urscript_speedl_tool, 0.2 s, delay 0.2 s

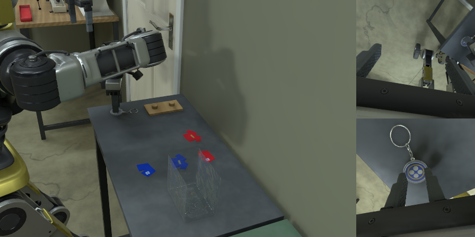R -194 647 1103, 0 100 0, 5 0 -100, 30. L -333 411 1280, 0 100 0, 65 0 -76, 110. Base. Camera 672, 2 53 85, 100 -4 0

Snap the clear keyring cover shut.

speedl(in_tool([-0.001, 0.001, 0.010, 0.00, 0.00, 0.00]), a=5) # right
rq_move(255) # right
speedl(in_tool([0.000, 0.000, 0.000, 0.00, 0.00, 0.00]), a=5) # left
rq_move(0) # left
set_base([0.000, 0.000, 0.00])
